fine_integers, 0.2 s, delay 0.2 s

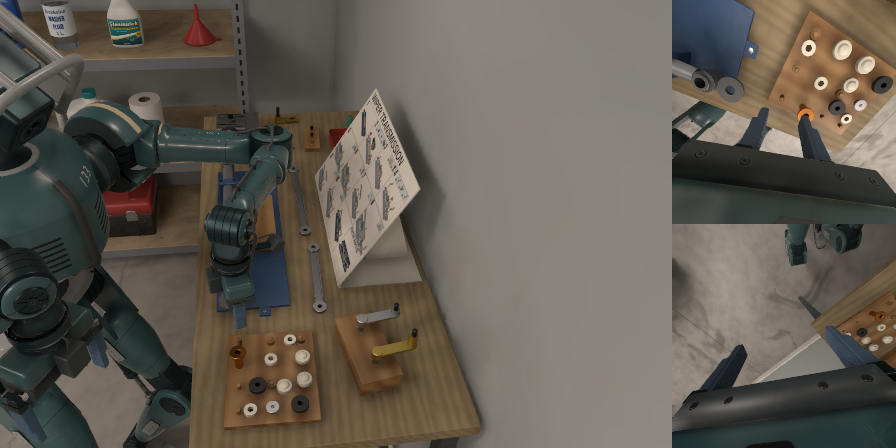R 339 -261 257, -1 -1 -100, 0 100 -1, 110. L 404 55 115, -1 0 -100, 66 -75 -1, 42. Base. Camera 795 -545 928, -25 72 -65, 93 36 4
33904,-26076,25719,-14,-31366,90,11000,40366,5470,11466,-29346,-11120,88,4245,0,0,0

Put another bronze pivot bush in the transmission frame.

33902,-26065,25725,-13,-31364,74,11000,42394,1113,8637,-29757,-10200,14,4245,-12,-13,0
